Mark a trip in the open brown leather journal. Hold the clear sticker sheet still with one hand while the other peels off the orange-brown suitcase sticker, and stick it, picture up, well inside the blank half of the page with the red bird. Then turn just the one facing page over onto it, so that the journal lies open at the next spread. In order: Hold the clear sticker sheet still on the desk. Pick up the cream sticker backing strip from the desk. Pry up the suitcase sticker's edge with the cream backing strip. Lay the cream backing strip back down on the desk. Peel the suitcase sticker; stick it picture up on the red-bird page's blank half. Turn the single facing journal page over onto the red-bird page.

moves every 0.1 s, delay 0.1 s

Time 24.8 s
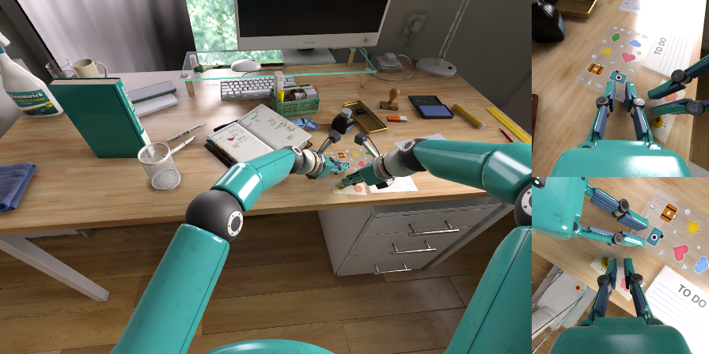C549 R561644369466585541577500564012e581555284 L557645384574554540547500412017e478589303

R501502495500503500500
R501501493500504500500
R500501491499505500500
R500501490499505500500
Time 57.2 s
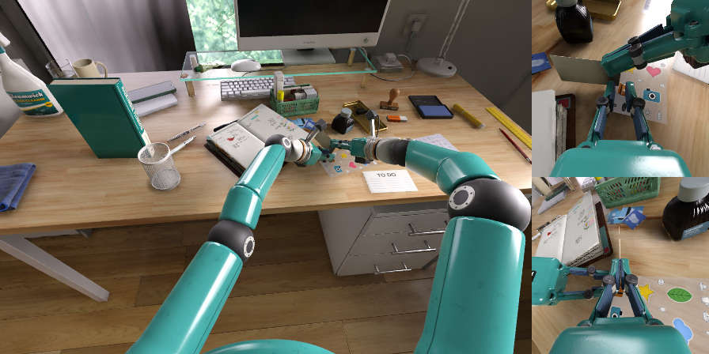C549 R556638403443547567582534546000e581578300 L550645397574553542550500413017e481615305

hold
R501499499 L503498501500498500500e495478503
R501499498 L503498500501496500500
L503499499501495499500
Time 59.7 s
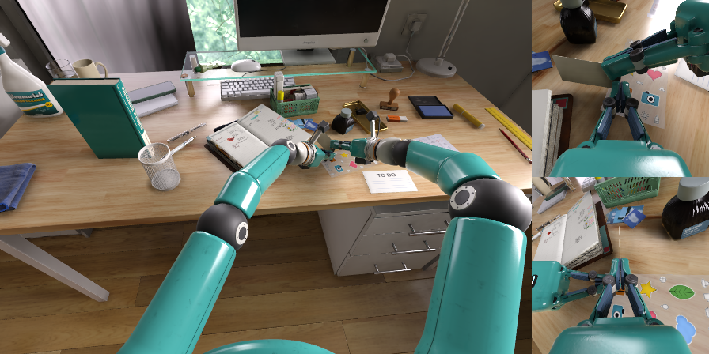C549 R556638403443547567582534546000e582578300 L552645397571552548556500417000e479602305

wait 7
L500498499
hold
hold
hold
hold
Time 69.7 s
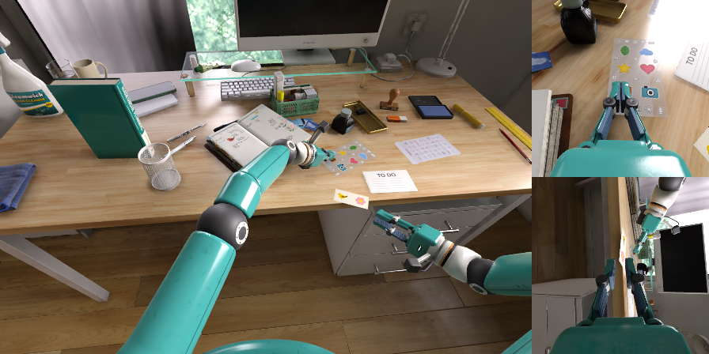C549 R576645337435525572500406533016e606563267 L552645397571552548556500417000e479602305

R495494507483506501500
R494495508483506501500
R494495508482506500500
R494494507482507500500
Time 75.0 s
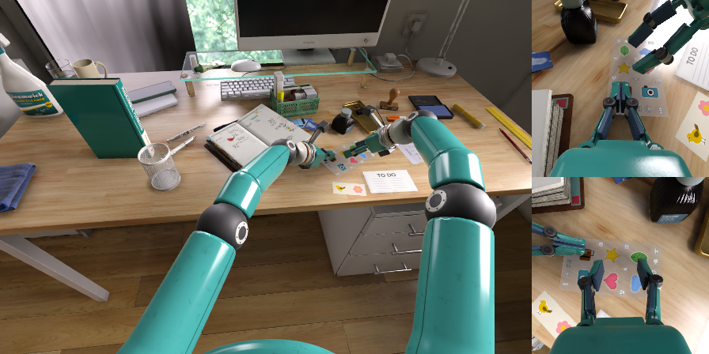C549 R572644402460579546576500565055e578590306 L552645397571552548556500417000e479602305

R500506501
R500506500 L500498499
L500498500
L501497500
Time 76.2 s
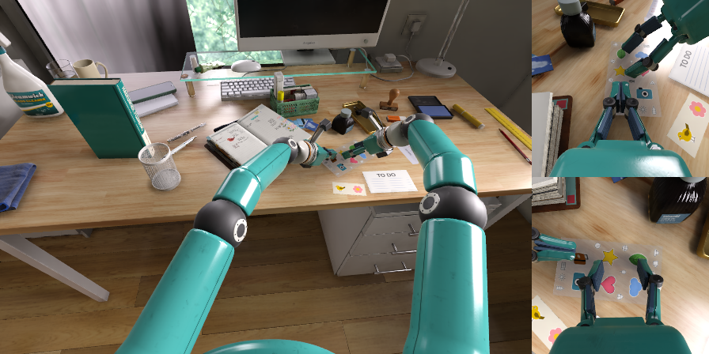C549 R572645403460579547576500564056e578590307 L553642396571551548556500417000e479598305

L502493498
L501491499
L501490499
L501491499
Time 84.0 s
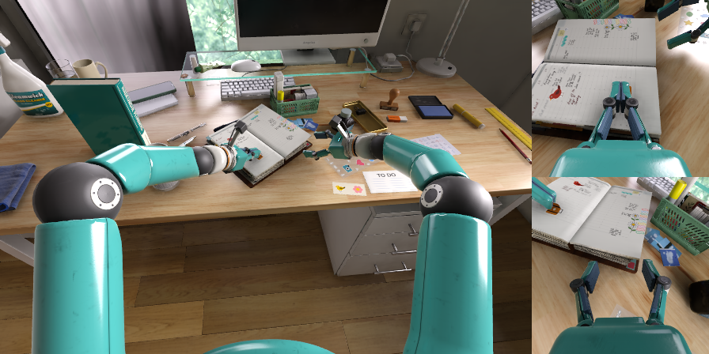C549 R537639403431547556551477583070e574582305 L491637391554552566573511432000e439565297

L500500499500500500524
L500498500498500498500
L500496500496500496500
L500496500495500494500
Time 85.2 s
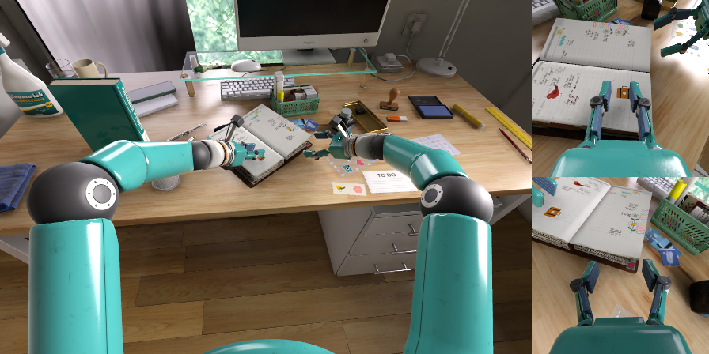C549 R537639403431547556551477583070e574582305 L491633390558552563573500432030e438564296

hold
L503500499500500500470
L506502499
L507504499
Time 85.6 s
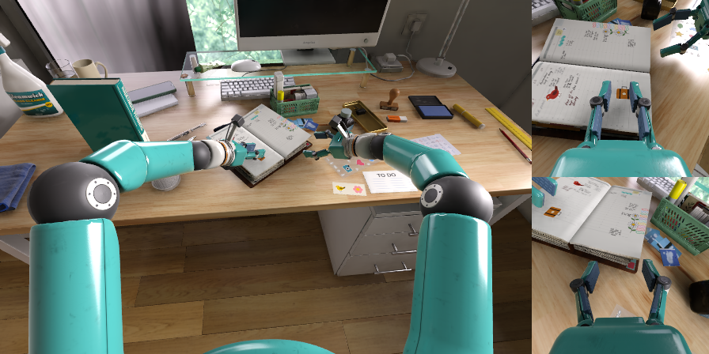C549 R537639403431547556551477583070e574582305 L492633390558552563573500432030e439564296

L505505499
L503505499
L501505499
L500505499
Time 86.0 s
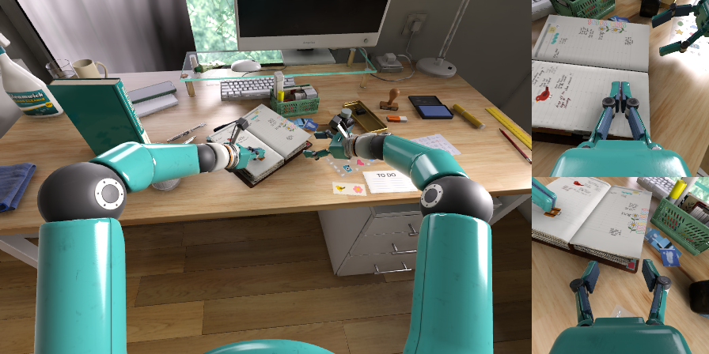C549 R537639403431547556551477583070e574582305 L494636390558552562573500432000e440566297

L499505499
L500505499
hold
hold
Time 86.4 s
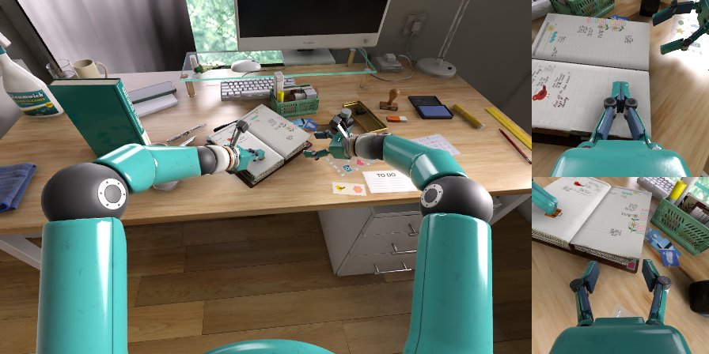C549 R537639403431547556551476583070e574582305 L494637390558551563573500432000e440567298

hold
hold
L500505499499500501510
L500505499499500501509
hold
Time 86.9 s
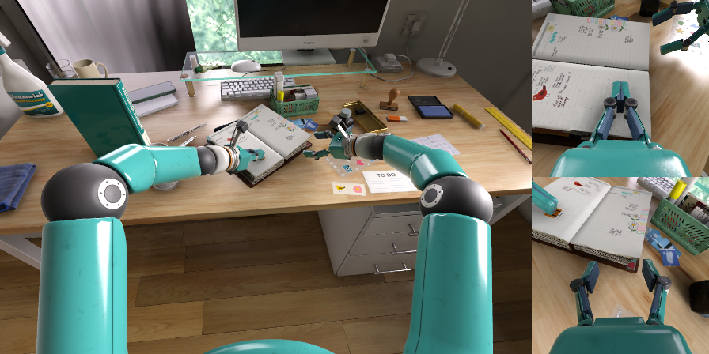C549 R537639403431547556551476583070e574582305 L494637390558551563573500432000e440567298

hold
hold
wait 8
L500505499
L500503499
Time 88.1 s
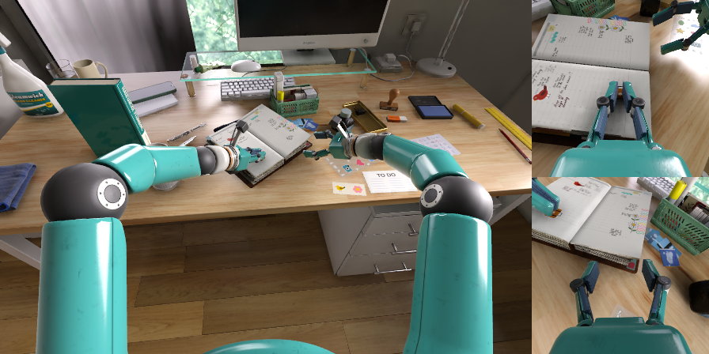C549 R537639403431547556551476583070e574582305 L494637390558551563573501432013e440567298

L499501498
L498501497
L497501496
L497501495
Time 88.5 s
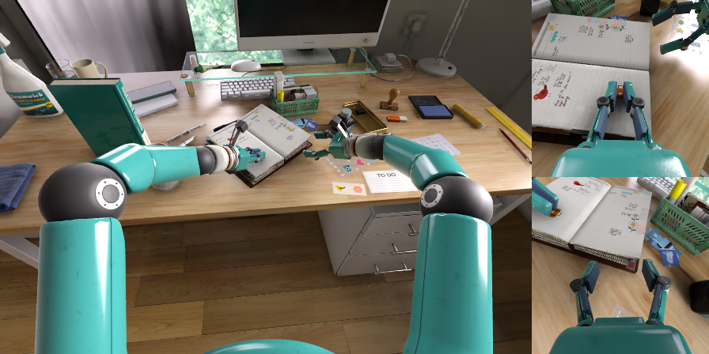C549 R537639403431547556551477583070e574582305 L493637390558551563573500432014e440566297

L497500495500500500525
L498497496
L498493497
L498488497
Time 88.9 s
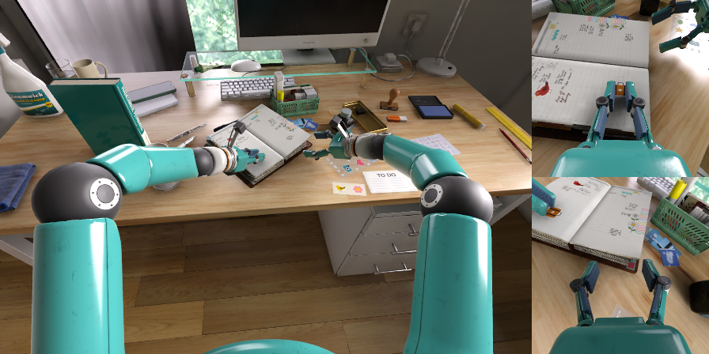C549 R537639403431547556551477583070e574582305 L492636389558551563573500432020e439565296

L498486496
L498487497
L498490498
L499494498
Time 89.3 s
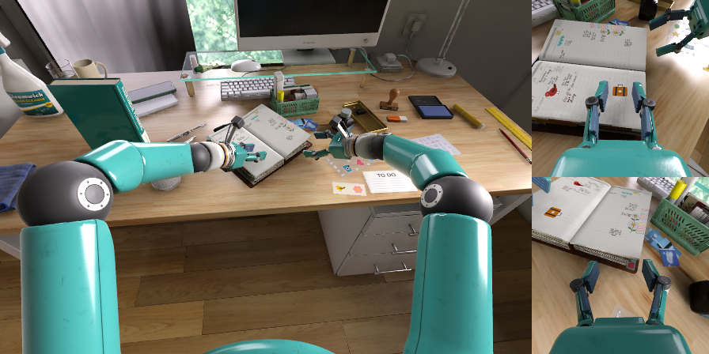C549 R537639403431547556551477583070e574582305 L492631388558551563573500432040e438562294

hold
hold
hold
R496499502500499500500 L495492495500500500520
R491499504500498500500 L489485490
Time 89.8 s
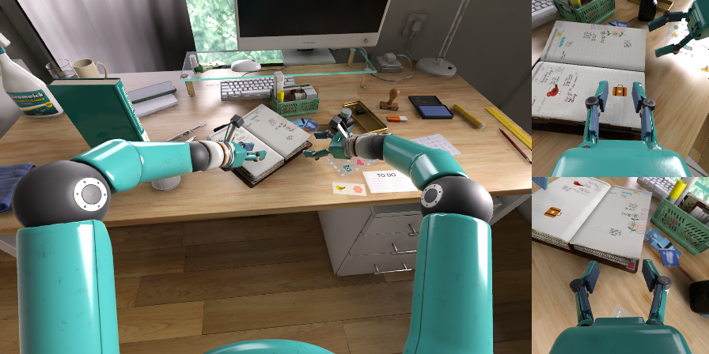C549 R537639403431547556551477583070e574582305 L491631387558552563573500432040e438561293

R489499503499498499500 L483479486499500501500
R490499503499498499500 L481477483
R493499501 L479476480498499501500
R495500498 L476477478497499502500
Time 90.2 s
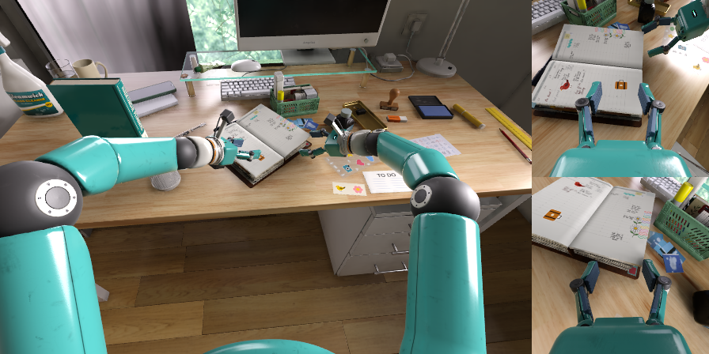C549 R534639405430548553549477584070e571585307 L485623382558552563573500432060e433555287

R497498497 L475477476497499503500
R498496497500500501500 L475479475496498504500
R498492498499500502500 L475482475495498504500
R498489498497499503500 L474483474494498504500
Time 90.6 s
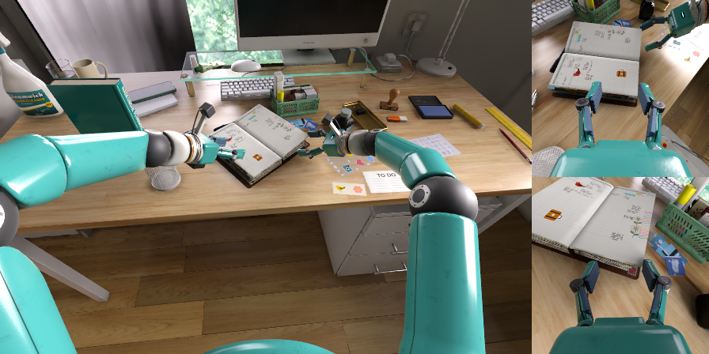C549 R532638405430547553549478584071e571584307 L473613371553558561575500434060e427544272

R497486497496499505500 L474483473494498505500
R497485496495500506500 L475484474494498505500
R497483496494501507500 L478486477495498504500
R496484497494502506500 L480487480496498504500
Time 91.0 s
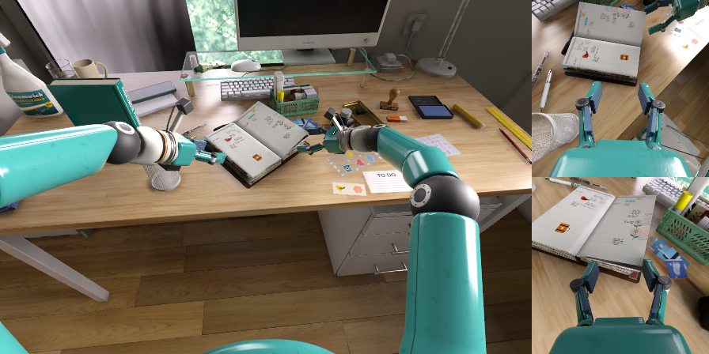C549 R531634404426546550549486586070e571583306 L463607361548566558577500436060e424540262

R497488497495501505500 L484489484496498503500
R498492498497500504500 L489492488497499502500
R499496499 L494495494
R500498499499500501500
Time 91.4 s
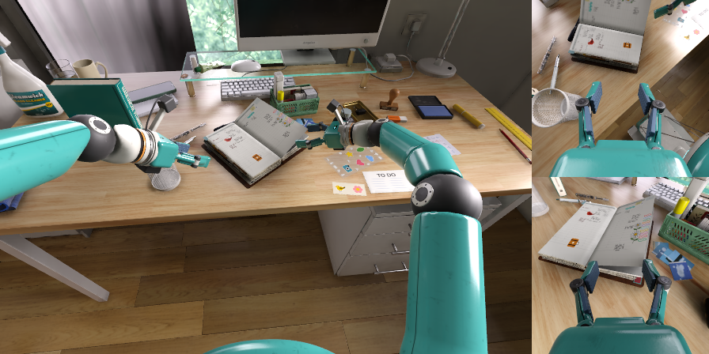C549 R530629403424544548551496586070e571582306 L456603355544570556579500438060e422537255

hold
hold
R499495500498501502500
R496490500496502503500
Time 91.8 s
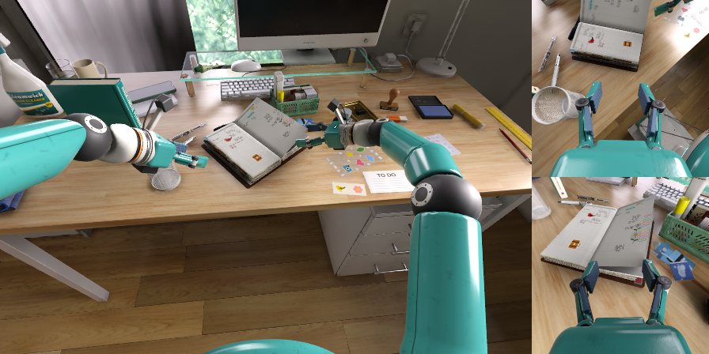C549 R530629403423543547551497586070e571582306 L456602354544571556579500438060e422537254

R493484500493503504500 L500499499
R490480499491503505500
R487477497492503506500
R484476494493504506500
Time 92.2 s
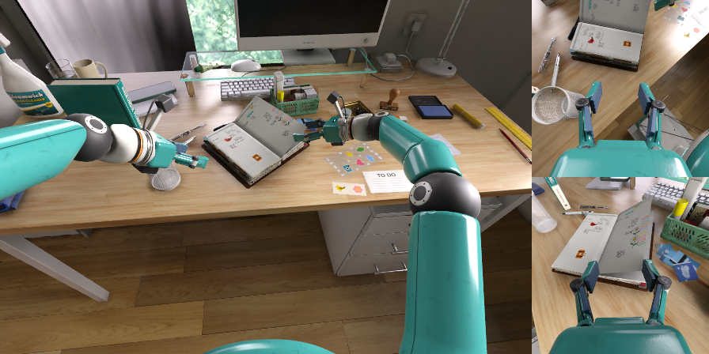C549 R527623403423543546555509583070e569581306 L456603354544571556579500438060e422537254

R480477491495504504500
R478479488497504501480
R479484487501503498500
R482489487504502494463
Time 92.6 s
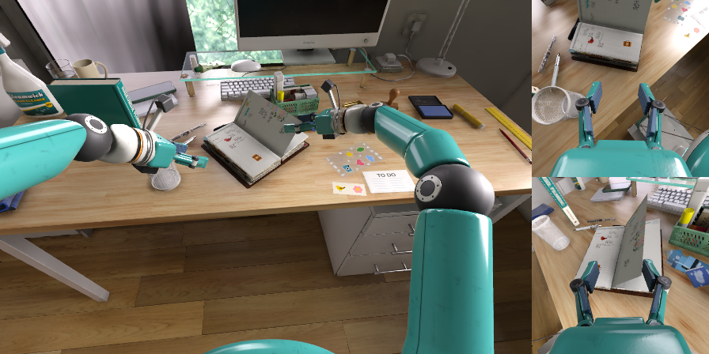C549 R519614400423543548559518579070e567571302 L456603354544571556579500438060e422537254

R482494486506501492500
R481498485507500491500
R479501482507498491500
R478503480507495492500
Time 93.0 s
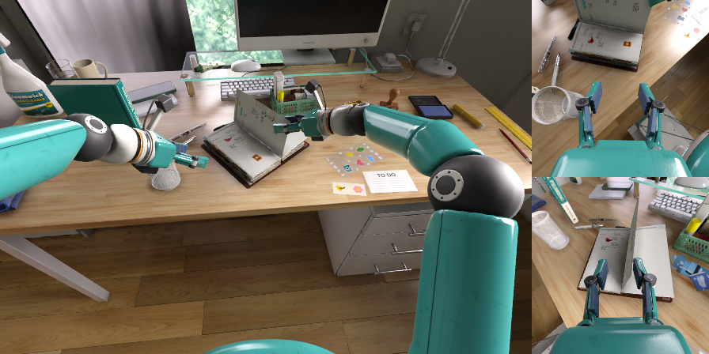C549 R511612394429546553562505579035e564561296 L456603354544571556579500438060e422537254

R478504479507494492500
R479506480506494492500
R479508481506494492500
R481511482506494491500
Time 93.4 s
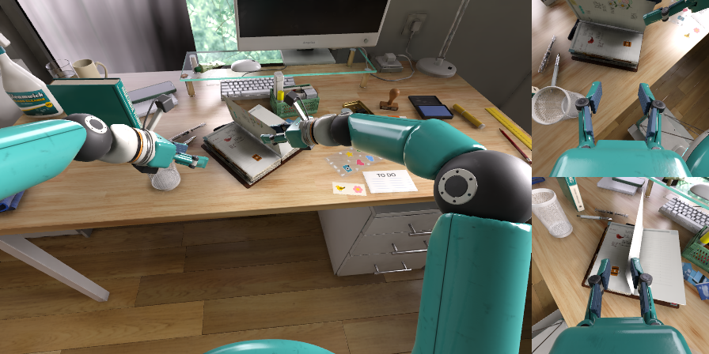C549 R502614385431550552555490583033e561556292 L456603354544571556579500438060e422537254

R483514484506494491500
R485515485506494491500
R487516487505495491500
R489516489505495491500
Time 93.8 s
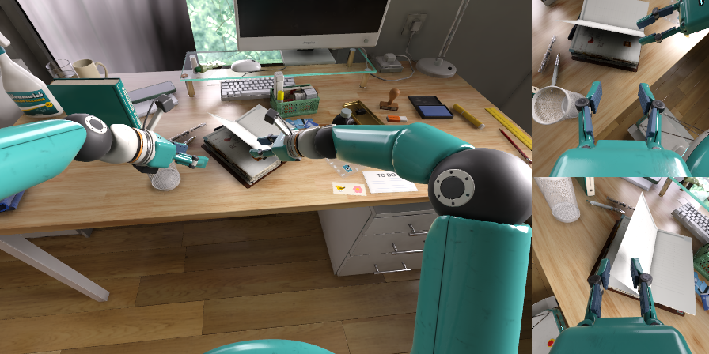C549 R494620378433554551545475586033e557554291 L456603354544571556579500438060e422537254

R492516491505495491500
R494515492505495491500
R495512494505495491500
R497509496505495490500
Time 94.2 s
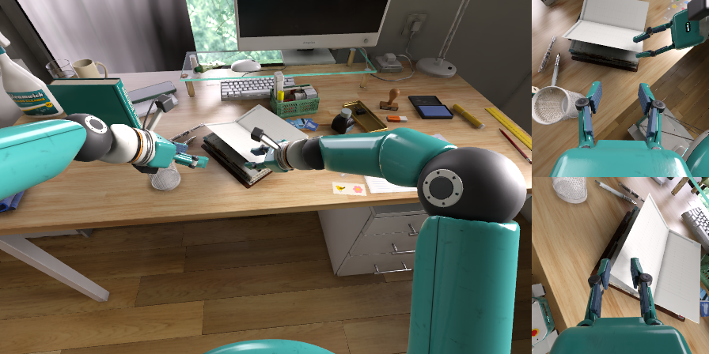C549 R490628374437560550533462586033e554554291 L456603354544571556579500438060e422537254

R499507497504495490500
R501504496504495491500
R504502494503497494500
R506501491
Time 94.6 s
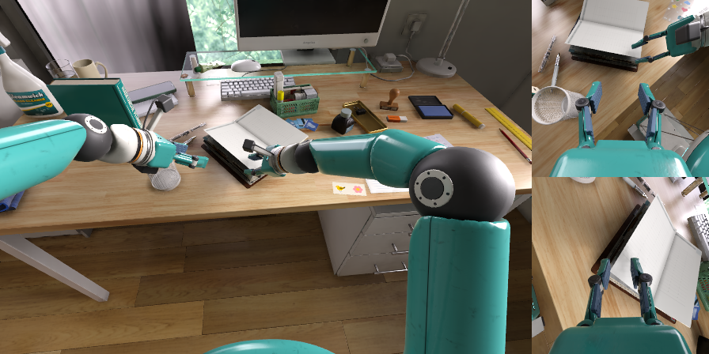C549 R489631373442564550522454586033e552554291 L456603354544571556579500438060e422537254

R507499489
R509498488
R511497488499500501500
R512497487498500502500
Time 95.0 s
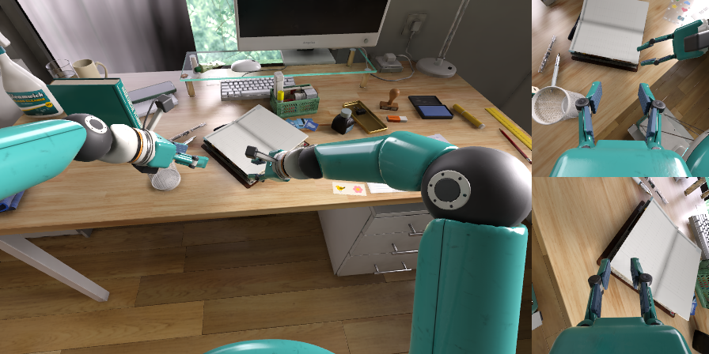C549 R492632369443565550520452585033e555552289 L456603354544571556579500438060e422537254

R513495487498500502500
R512494489497500503500
R508495493
hold
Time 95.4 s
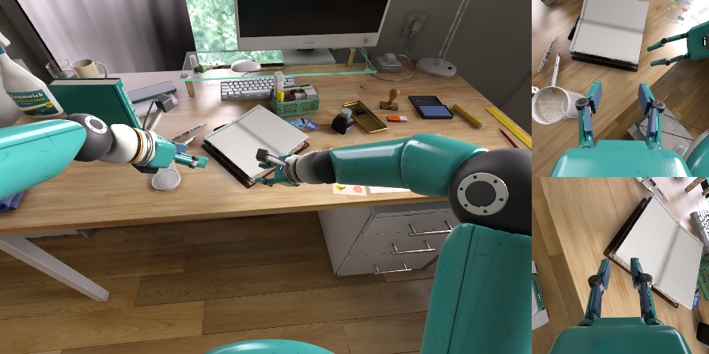C549 R498630364441564548522456587033e559549285 L456603354544571556579500438060e422537254

hold
hold
hold
R508491497 L500498499500500500520
R518482494500500500540
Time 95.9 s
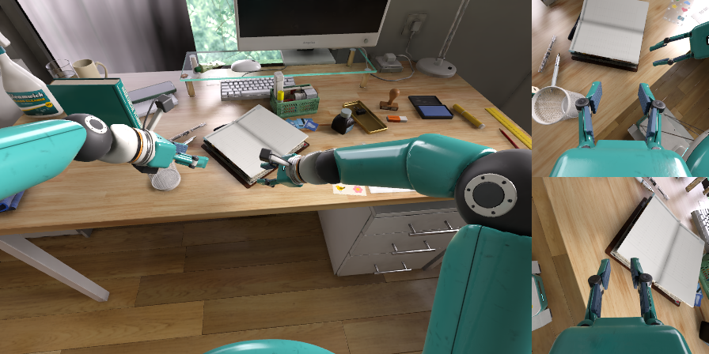C549 R499630363440565548522457587033e561548284 L456603354544571556579500438060e422537254

R528474492499501500540
R534470491498502500540
R540470492496503500537
R543471493495503501500
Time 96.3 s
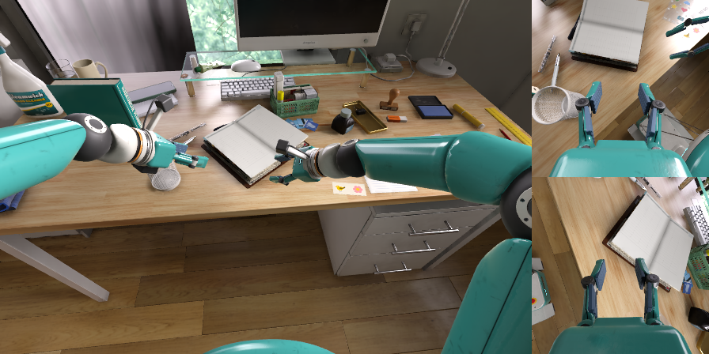C549 R509620361441565548524457587055e566544276 L456602354544571555579500438060e422537254

R545471495494504501500
R545472496493504500500
R543474496493504500500
R539477497494504501500
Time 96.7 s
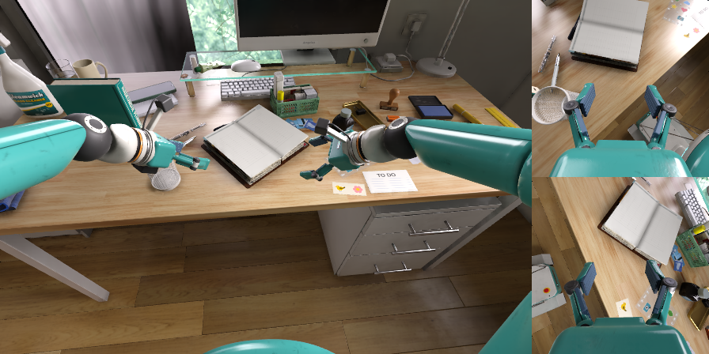C549 R528608358443568546529465589080e573540266 L456602354544571555579500438080e422537254

R531481497496504500500
R521486498497503500500
R511492499498501500500
L500499500
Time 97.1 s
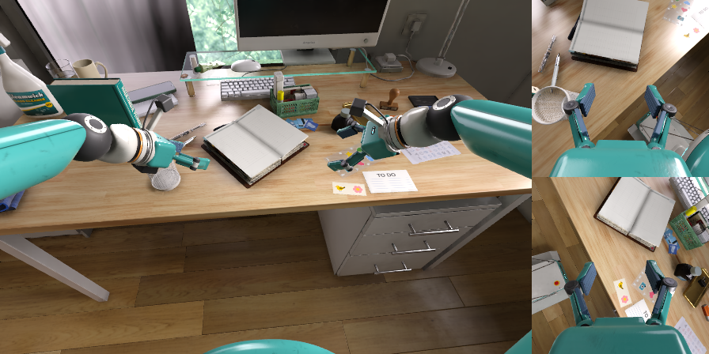C549 R542600357445571544534471589080e577539262 L456602354544571555579500438080e422537254

hold
hold
hold
hold
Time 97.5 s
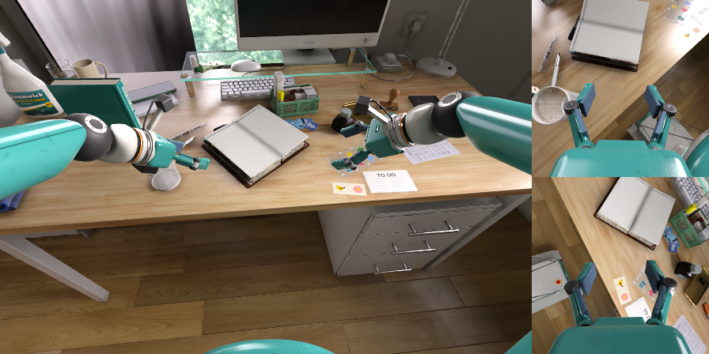C549 R543600357445571543534472590080e577539262 L456602354544571556579500438080e422537254

hold
hold
hold
hold
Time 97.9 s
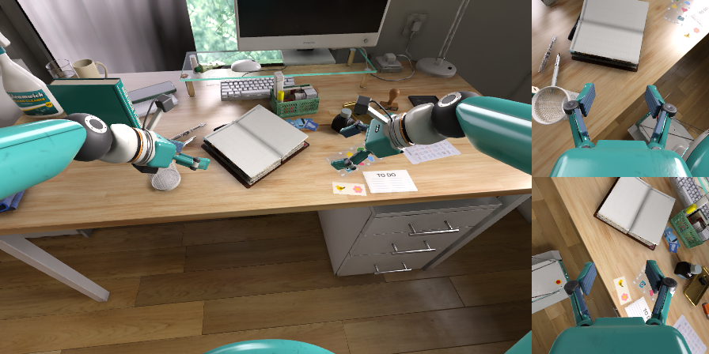C549 R543600357445571543534472590080e577539262 L456602354544571556579500438080e422537254

hold
hold
hold
hold
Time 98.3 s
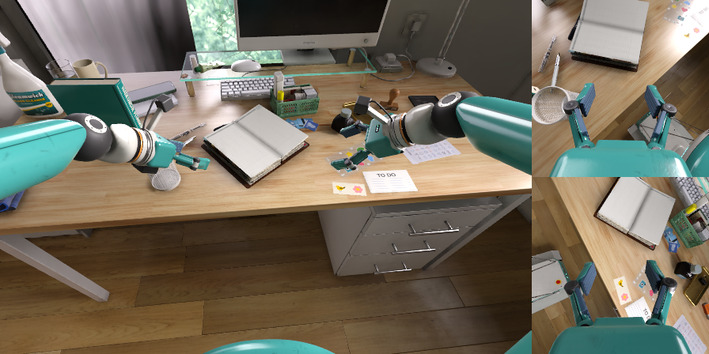C549 R543600357445571543534472590080e577539262 L456602354544571555579500438080e422537254

done
